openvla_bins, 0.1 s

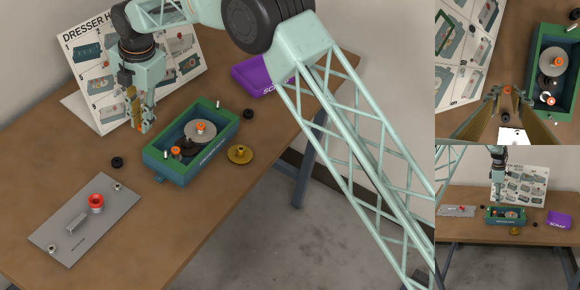R -205 -64 1622, -5 67 74, 82 45 -36, 23. Camera 1249, 7 -67 -74

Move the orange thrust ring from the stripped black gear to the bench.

126 133 134 128 128 128 21
